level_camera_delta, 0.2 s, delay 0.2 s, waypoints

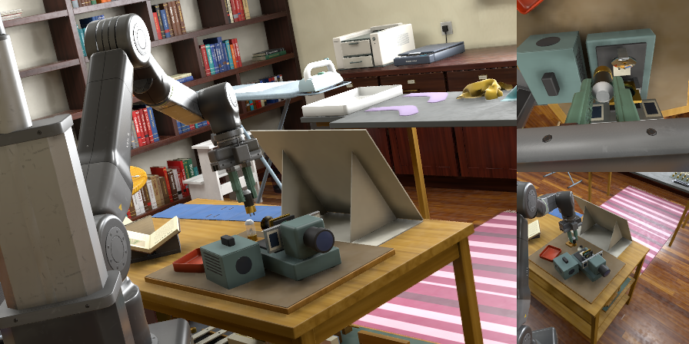R -115 446 1830, 9 98 -16, 87 0 50, 22. Base. Camera 623, -4 21 98, 98 19 0

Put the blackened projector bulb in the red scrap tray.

R412537536474500485495 B500500500
